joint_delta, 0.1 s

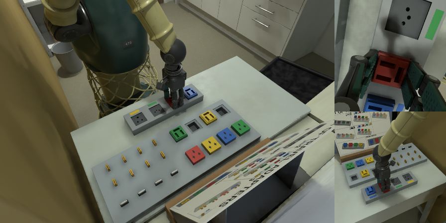R joints 151 -7 26 122 -14 -30 130, 563 13 55, -1 0 -100, -100 4 1, 50. Torso joints 442. Camera 1062 -315 705, -55 32 -77, 55 84 -4

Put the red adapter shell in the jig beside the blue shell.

R499500501499498501497515
